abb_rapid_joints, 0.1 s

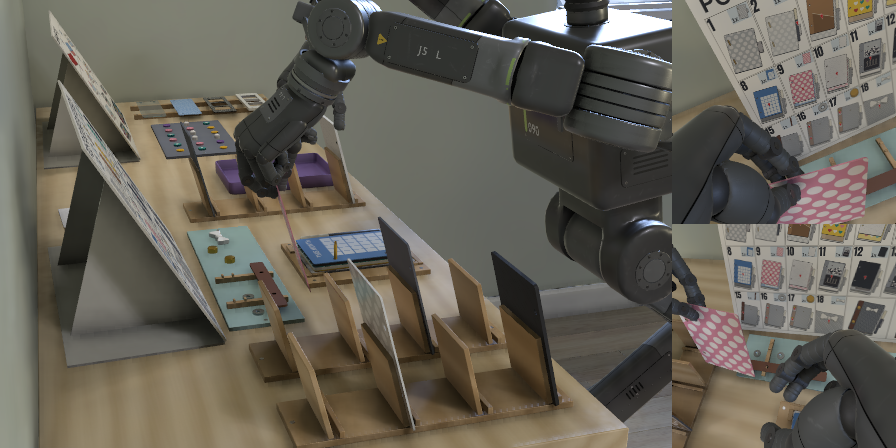R joints 142 29 -119 111 -73 38 -80, 467 31 213, -21 64 -74, 95 -5 -32, 26, tips 15 26 124, 24 67 125, 6 67 125, -10 40 66, -21 39 60. L joints 117 48 -94 92 95 -69 54, 574 185 186, -18 -34 -93, -98 -2 19, 0, tips 15 -40 123, 24 -49 125, 6 -51 125, -10 -42 57, -22 -41 51. Torso joints 191. Base. Camera 825 1295 531, -27 -90 -33, -96 29 0
T_ROB_R: MoveAbsJ [142.4,28.9,-118.8,110.9,-73.3,38.2,-80.0], vmax, fine, tool0;
T_ROB_R: g_MoveTo 25.9;
T_ROB_R: Set_thumb [14.9,26.4,124.2];
T_ROB_R: Set_index [24.1,67.2,125.2];
T_ROB_R: Set_middle [6.4,67.5,125.2];
T_ROB_R: Set_ring [-9.9,40.0,65.9];
T_ROB_R: Set_little [-21.4,38.8,59.8];
T_ROB_L: MoveAbsJ [117.4,48.4,-94.0,91.6,95.0,-69.2,53.7], vmax, fine, tool0;
T_ROB_L: g_MoveTo 0.0;
T_ROB_L: Set_thumb [14.8,-40.5,123.4];
T_ROB_L: Set_index [24.3,-49.2,124.9];
T_ROB_L: Set_middle [6.2,-51.0,124.8];
T_ROB_L: Set_ring [-10.1,-41.7,56.6];
T_ROB_L: Set_little [-21.7,-41.4,51.5];
Set_torso [190.9];
Set_base [0.0,0.0,0.0];

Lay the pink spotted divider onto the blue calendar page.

T_ROB_R: MoveAbsJ [142.6,28.9,-118.7,111.0,-73.2,38.2,-80.0], vmax, fine, tool0;
T_ROB_R: g_MoveTo 26.4;
T_ROB_R: Set_thumb [14.9,25.7,124.2];
T_ROB_R: Set_index [24.5,68.1,124.9];
T_ROB_R: Set_middle [6.4,67.7,125.3];
T_ROB_R: Set_ring [-9.9,40.0,65.7];
T_ROB_R: Set_little [-21.2,38.7,59.9];
T_ROB_L: MoveAbsJ [120.7,48.5,-95.2,102.4,96.4,-71.5,65.1], vmax, fine, tool0;
T_ROB_L: Set_thumb [20.1,-75.3,103.0];
T_ROB_L: Set_index [17.6,-31.4,115.1];
T_ROB_L: Set_middle [4.4,-33.5,114.1];
T_ROB_L: Set_ring [-10.6,-42.2,56.2];
T_ROB_L: Set_little [-21.2,-40.9,51.8];
Set_base [-0.1,-0.1,0.0];
